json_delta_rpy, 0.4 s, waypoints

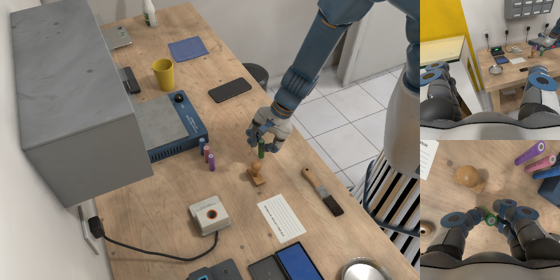R 277 -515 88, 23 -33 -92, -35 -91 23, 9, tips 0 -17 115, 15 13 116, -16 16 118. L 373 115 278, 53 -84 -7, -85 -53 -6, 115, tips 0 72 116, 15 -71 117, -15 -71 117. Camera 910 -371 837, -60 -29 -75, -37 93 -6

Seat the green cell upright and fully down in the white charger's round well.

{"right": {"position": {"x": 6.6, "y": -12.0, "z": 44.7}, "rotation": {"roll": 0.0, "pitch": 0.0, "yaw": -0.1}, "grip": 0.00, "thumb": {"thumb_x": 0.0, "thumb_y": 1.6, "thumb_z": -0.7}, "index": {"index_x": 0.0, "index_y": 0.6, "index_z": 0.3}, "middle": {"middle_x": 0.7, "middle_y": -3.3, "middle_z": -1.2}}, "left": {"position": {"x": -0.3, "y": 0.2, "z": 0.0}}}
